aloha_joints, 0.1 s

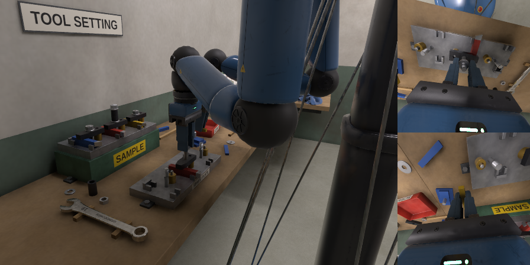R joints -18 -18 123 -4 -93 18, 354 -142 99, 21 0 -98, 0 100 0, 11. L joints -38 -9 117 0 -108 38, 310 34 103, 0 0 -100, 0 100 0, 25. Torso joints 826. Base. Camera -16 622 375, 41 -85 -33, -89 -45 3
[-0.665, -0.157, 2.034, 0.005, -1.877, 0.669, 0.26, -0.318, -0.315, 2.140, -0.070, -1.626, 0.306, 0.12, 0.826, 0.000, 0.000, 0.000]

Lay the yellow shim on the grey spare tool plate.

[-0.666, -0.170, 1.982, 0.005, -1.810, 0.670, 0.20, -0.319, -0.316, 2.141, -0.070, -1.625, 0.307, 0.07, 0.826, 0.000, 0.000, 0.000]
